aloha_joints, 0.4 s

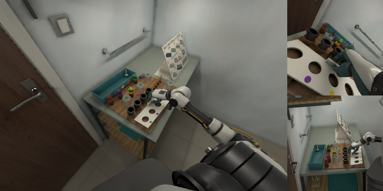R joints -6 49 115 58 -47 -13, 462 -330 42, 23 12 -97, 85 46 26, 6, tips 18 54 119, 25 75 127, 7 74 127, -10 40 66, -21 39 59. Torso joints 324. Base. Head -28 45. Camera 87 -43 623, 59 -33 -74, -47 -88 2
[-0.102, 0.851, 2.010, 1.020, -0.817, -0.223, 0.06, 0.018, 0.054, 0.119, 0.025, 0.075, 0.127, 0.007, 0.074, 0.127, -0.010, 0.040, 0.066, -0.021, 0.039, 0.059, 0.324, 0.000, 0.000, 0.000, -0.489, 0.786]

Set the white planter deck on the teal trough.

[-0.117, 1.028, 2.103, 1.055, -0.780, -0.055, 0.00, 0.020, 0.076, 0.103, 0.023, 0.063, 0.125, 0.006, 0.065, 0.125, -0.010, 0.040, 0.065, -0.021, 0.039, 0.059, 0.324, 0.000, 0.000, 0.000, -0.488, 0.786]
